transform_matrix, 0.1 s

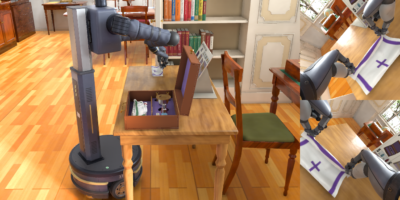R 506 -16 67, 1 0 -100, 96 -29 1, 0, tips 15 38 125, 24 49 125, 7 49 126, -10 43 56, -22 42 51. L 594 136 69, 0 0 -100, -63 78 1, 0, tips 16 -38 126, 23 -45 124, 8 -50 127, -10 -43 56, -22 -42 51. Base. Camera -794 -1852 742, 50 78 -39, 84 -55 -2
right matrix: 0.290 0.957 0.006 0.506 0.957 -0.290 0.001 -0.016 0.003 0.006 -1.000 0.067; gripper: 0.000; thumb: 0.015 0.038 0.125; index: 0.024 0.049 0.125; middle: 0.007 0.049 0.126; ring: -0.010 0.043 0.056; little: -0.022 0.042 0.051
left matrix: -0.780 -0.626 -0.004 0.594 -0.626 0.780 0.003 0.136 0.001 0.005 -1.000 0.069; gripper: 0.000; thumb: 0.016 -0.038 0.126; index: 0.023 -0.045 0.124; middle: 0.008 -0.050 0.127; ring: -0.010 -0.043 0.056; little: -0.022 -0.042 0.051
base: 0.000 0.000 0.000

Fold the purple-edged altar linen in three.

right matrix: 0.290 0.957 0.009 0.507 0.957 -0.290 0.002 -0.016 0.004 0.008 -1.000 0.055; thumb: 0.016 0.053 0.121; index: 0.022 0.044 0.124; middle: 0.006 0.041 0.122; little: -0.021 0.041 0.051
left matrix: -0.780 -0.626 -0.001 0.595 -0.626 0.780 0.003 0.136 -0.001 0.003 -1.000 0.057; thumb: 0.016 -0.054 0.121; index: 0.022 -0.043 0.123; middle: 0.006 -0.041 0.122; little: -0.021 -0.041 0.051
